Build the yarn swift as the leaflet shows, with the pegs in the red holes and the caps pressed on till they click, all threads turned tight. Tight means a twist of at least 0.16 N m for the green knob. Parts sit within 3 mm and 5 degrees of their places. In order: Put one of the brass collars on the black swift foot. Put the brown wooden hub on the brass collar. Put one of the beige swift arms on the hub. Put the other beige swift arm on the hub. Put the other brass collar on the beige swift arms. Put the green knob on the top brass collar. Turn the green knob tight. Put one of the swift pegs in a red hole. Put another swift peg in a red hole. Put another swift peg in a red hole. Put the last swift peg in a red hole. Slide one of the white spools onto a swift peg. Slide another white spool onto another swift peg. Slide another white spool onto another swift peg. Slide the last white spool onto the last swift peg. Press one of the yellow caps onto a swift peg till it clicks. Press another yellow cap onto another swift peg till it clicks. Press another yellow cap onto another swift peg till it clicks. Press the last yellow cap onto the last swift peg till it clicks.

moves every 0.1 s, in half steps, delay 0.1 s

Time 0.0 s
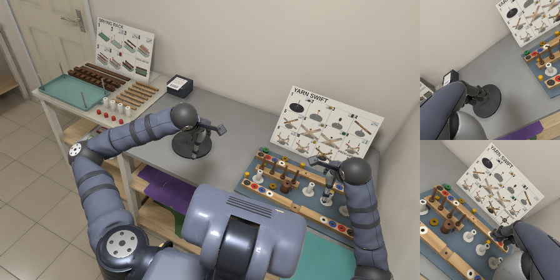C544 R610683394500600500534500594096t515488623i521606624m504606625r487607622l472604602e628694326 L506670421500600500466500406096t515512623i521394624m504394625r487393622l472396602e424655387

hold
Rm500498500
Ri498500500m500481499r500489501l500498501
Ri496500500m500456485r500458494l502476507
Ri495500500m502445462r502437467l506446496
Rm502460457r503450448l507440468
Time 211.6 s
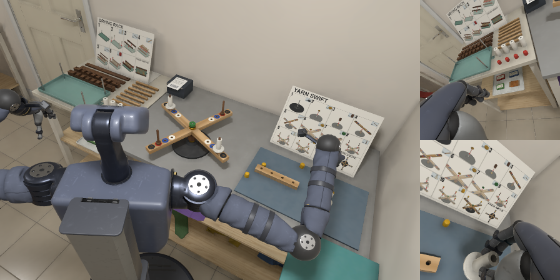C544 R620701433501600500571499570013t515533624i524562625m506560625r490542556l478541551e581686345 L356691455500600500500500400096t515512623i521394624m504394625r487393622l472396602e311673371

R402486548500484500500
R402486548500484500500
R404484548500484502500e516494545
R404484548500484502500
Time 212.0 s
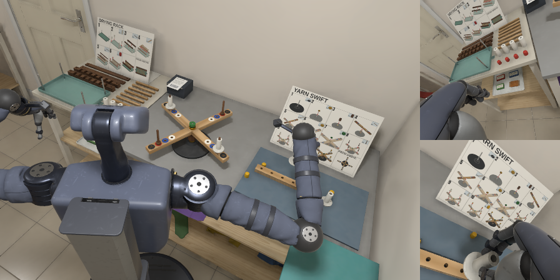C544 R599698444501600500562499578013t515533624i524562625m506560625r490542556l478541551e583683351 L356691455500600500500500400096t515512623i521394624m504394625r487393622l472396602e311673371

R404484546500482502500
R402484544500482502500
R400484542500482500500
R400486542500482500500
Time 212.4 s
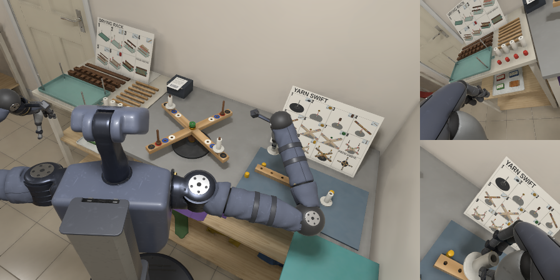C544 R577695454500600500552500586013t515533624i524562625m506560625r490542556l478541551e587680362 L356691455500600500500500400096t515512623i521394624m504394625r487393622l472396602e311673371

R400486540500482502500
R398486538500482502500
R399484536500482500500
R399484532500482500500e491474586
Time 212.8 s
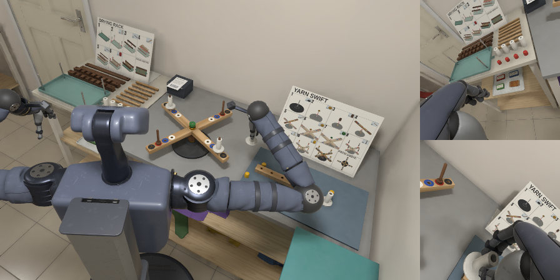C544 R555692462500600500539500592013t515533624i524562625m506560625r490542556l478541551e588676379 L356691455500600500500500400096t515512623i521394624m504394625r487393622l472396602e311673371

R397484530500484502500e487470588
R395484528500486500500e481466591
R395486526500488500500
R395484522500488500500
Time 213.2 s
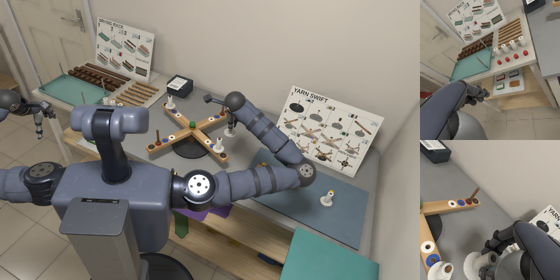C544 R536689468500600500529500596013t515533624i524562625m506560625r490542556l478541551e585670399 L356691455500600500500500400096t515512623i521394624m504394625r487393622l472396602e311673371

R393484518500488502500
R393484512500486502500
R392484508500486502500e445462580
R392486504500486500500t500516495i498490497r500501499l500501500
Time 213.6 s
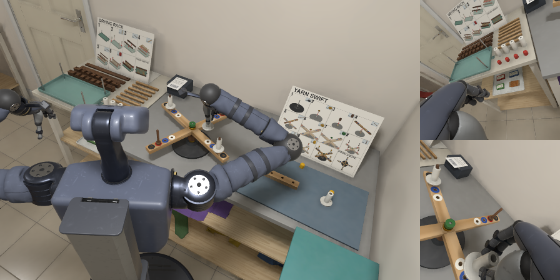C544 R513685473500600500520500598013t515533624i524562625m506560625r490542556l478541551e576663419 L356691455500600500500500400096t515512623i521394624m504394625r487393622l472396602e311673371

R392486500502486500500
R392488498502484500500
R392490498500484502500
R392498498500482502500e424474553
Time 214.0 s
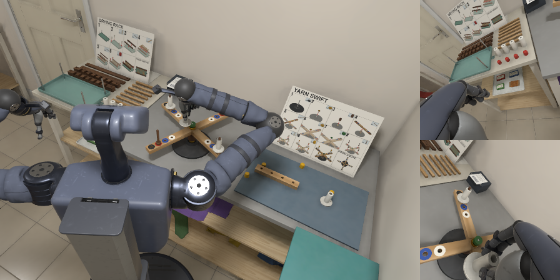C544 R486682473500600501508499600013t514533624i524562625m506560625r490543556l478542551e561655435 L356691455500600500500500400096t515512623i521394624m504394625r487393622l472396602e311672371

R396510498500480500500
R414528497500488500500
R436542498500496502500
R466542499
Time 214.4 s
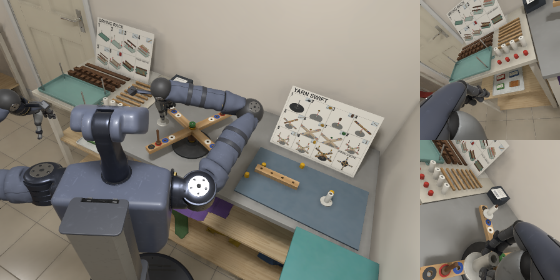C544 R464684473500600500496500600013t514533624i523562625m506560625r490543556l478542551e545652446 L356691455500600500500500400096t515512623i521394624m504394625r487393622l472396602e311673371

R488532500
R500518500
hold
hold
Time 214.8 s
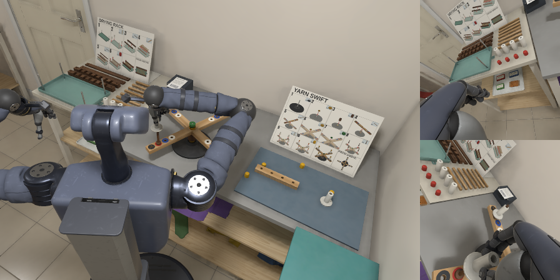C544 R459691473500600500496500600013t514533624i523562625m506560625r490543556l478542551e541655449 L356691455500600500500500400096t515512623i521394624m504394625r487393622l472396602e311673371

hold
R500500498
R500504496
R500508496
R502508500
